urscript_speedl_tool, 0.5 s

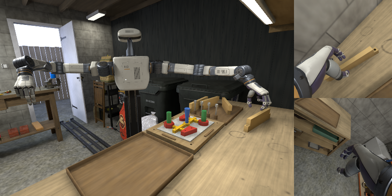R -608 181 736, 0 100 1, 51 1 -86, 38, tips 15 20 125, 24 73 125, 7 73 125, -10 40 66, -22 39 60. L 619 274 796, -1 100 1, -54 -1 84, 44, tips 15 -17 124, 23 -76 126, 6 -77 125, -10 -40 67, -21 -39 60. Base. Camera 384, -1 24 97, 100 4 0

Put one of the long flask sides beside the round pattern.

speedl(in_tool([0.000, 0.000, 0.000, 0.00, 0.00, 0.00]), a=5) # right
rq_move(153) # right
set_thumb([0.000, 0.000, 0.000]) # right
set_index([0.000, 0.000, 0.000]) # right
set_middle([0.000, 0.000, 0.000]) # right
set_ring([0.000, 0.000, 0.000]) # right
set_little([0.000, 0.000, 0.000]) # right
speedl(in_tool([-0.035, -0.022, 0.028, 0.00, 0.00, -0.03]), a=5) # left
rq_move(137) # left
set_thumb([0.000, 0.000, 0.000]) # left
set_index([0.000, 0.000, 0.000]) # left
set_middle([0.000, 0.000, 0.000]) # left
set_ring([0.000, 0.000, 0.000]) # left
set_little([0.000, 0.000, 0.000]) # left
set_base([0.000, 0.000, 0.000])
